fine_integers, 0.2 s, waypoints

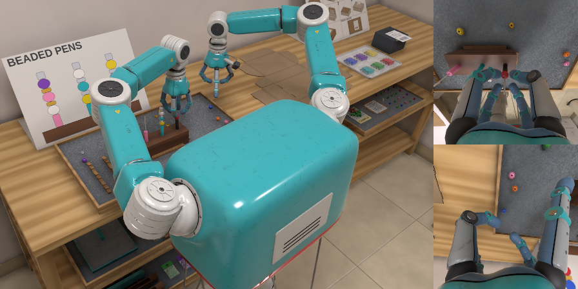R 509 -284 146, -1 -1 -100, 65 76 -1, 24, tips 0 -19 111, 92 0 112, 0 19 111, -90 0 114. L 462 -81 144, -1 -1 -100, 67 -75 0, 23, tips 0 18 124, 19 0 123, 0 -19 123, -17 0 123. Base. Camera -418 564 930, 56 -52 -65, -65 -76 6
50933,-28422,14605,-10873,-29374,179,2417,0,-1887,11100,9214,0,11209,0,1870,11102,-8996,0,11385,46226,-8074,14368,29265,11156,-211,2303,0,1785,12353,1868,0,12319,0,-1857,12329,-1715,0,12327,0,0,0

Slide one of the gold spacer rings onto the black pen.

50913,-28419,14628,-10875,-29377,172,2422,0,-1876,11096,9642,0,10807,0,1810,11074,-9373,0,11046,46447,-7585,18223,29271,11154,-221,2435,0,1900,12378,1857,0,12323,0,-1888,12328,-1843,0,12356,-21,2,-3
